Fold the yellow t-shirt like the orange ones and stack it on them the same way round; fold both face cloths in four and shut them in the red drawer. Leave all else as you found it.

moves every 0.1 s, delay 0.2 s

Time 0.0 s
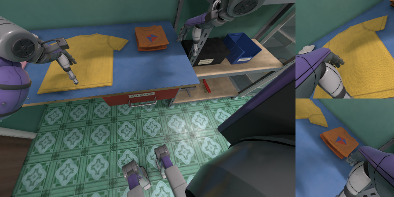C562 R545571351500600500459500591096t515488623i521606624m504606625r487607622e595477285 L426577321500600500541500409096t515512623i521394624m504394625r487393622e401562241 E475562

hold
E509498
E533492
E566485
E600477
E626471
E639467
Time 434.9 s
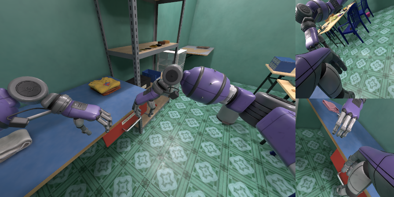C536 R497585332498600501400498506033t515523624i521571626m504571626r487571622e587552300 L453583309511599502402511481054t515488624i522419625m504419625r487418622e389541243 E483536

R500513503504508509500
R499515505505509510500t500501500i500499500
R498517506505509510500
R497517506504509510500m500499500r500499500
R496519507504510510500
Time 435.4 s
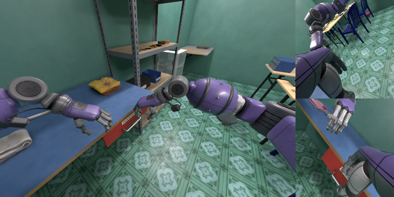C536 R496593335482598511404480521032t515523624i521570626m504571626r487571622e594557294 L453583309511599502402511481054t515488624i522419625m504419625r487418622e389541243 E483536

R495520507505510510500
R495521508505509510500
R495522508505509510500
R494523509504509511500
R492524510503509512500
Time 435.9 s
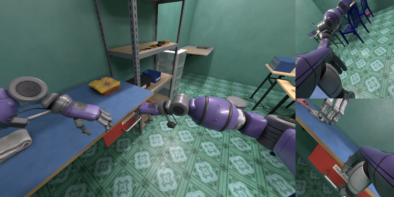C536 R493602339469592522414463533031t515523624i521570626m504570626r487570622e597565289 L453583309511599502402511481054t515488624i522419625m504419625r487418622e389541243 E483536

R489526512503509512500
R488528513503509511500
R488528513502508510500
R488524513502506509500
R490518511502505507500
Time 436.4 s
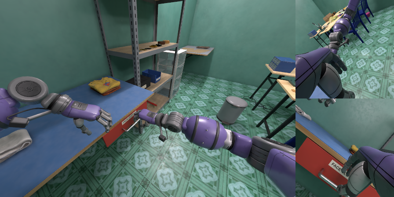C536 R487616346454583532430444544031t515524624i521570626m504570626r487570622e590582281 L453583309510599502402511481054t515488624i522419625m504419625r487418622e389541243 E483536

R493514508501504505500
R497507504
hold
hold
hold
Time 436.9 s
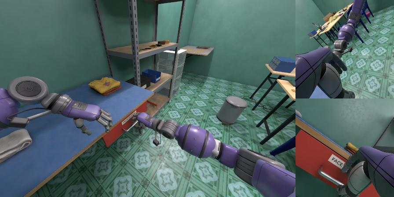C536 R484621349450579536436438547031t515524624i521570626m504570626r487570622e584589279 L453583309510599502402511481054t515488624i522419625m504419625r487418622e389541243 E483536

R498502501
R497505502
R495507503
R494509504
R493510505
R494510505
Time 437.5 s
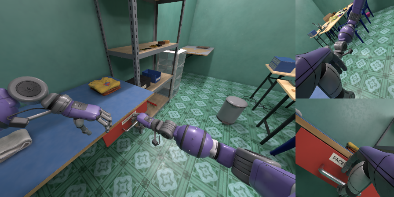C536 R482625351450579536436439547031t515524624i521570626m504570626r487570622e581590280 L453583309510599502402511481054t515488624i522419625m504419625r487418622e389541243 E483536

R494510504
R494510505
R495508504
R496506503
R498504501
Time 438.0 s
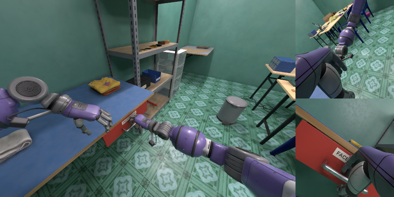C536 R479630353450579536436438547031t515524624i521570626m504570626r487570622e577590282 L453583309510599502402511481054t515488624i522419625m504419625r487418622e389541243 E483536

hold
hold
Rt500503500i500497500m500496500r500497500
Rt500505500i500494500m500494500r500495500
Rt500505500m500494500r500495500
Rt500505500i500494500m500494500r500495500
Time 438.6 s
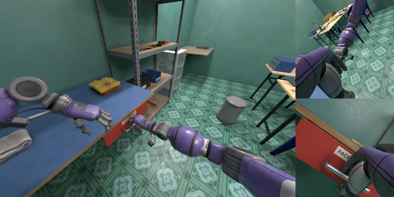C536 R478630353450579536436438547028t515525624i521568626m504568626r487569622e576591282 L453583309510599502402511481054t515488624i522419625m504419625r487418622e389541243 E483536

Rt500504500i500494500m500494500r500495500
Rt500504500i500494500m500494500r500495500
Rt500504500i500494500m500494500r500494500
Rt500505500i500494500m500494500r500497500
Rt500505500i500498499m500499499r501500499
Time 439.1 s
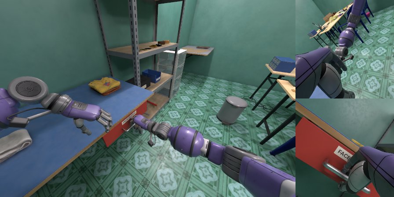C536 R478630353450579536436438547010t515533624i521558626m504558626r487561622e576591282 L453583309511599502402511481054t515488624i522419625m504419625r487418622e389541243 E483536

Rt500505500
Rt500505500i500500499
Rt500505500
Rt500501500
Rt502515494i499490497m501494498r500498499
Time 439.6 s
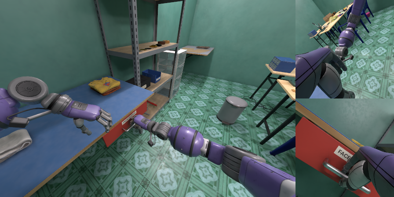C536 R478630353450579536436439547003t515539625i521558626m504558626r488561621e576591282 L453583309511599502402511481054t515488624i522419625m504419625r487418622e389541243 E483536

Rt504530484i499481492m501489495r500496499
Rt506538476i498476488m501486493r500494498
R502497499t505534479
R504495496i496476488r501493498
R508494494t505531481
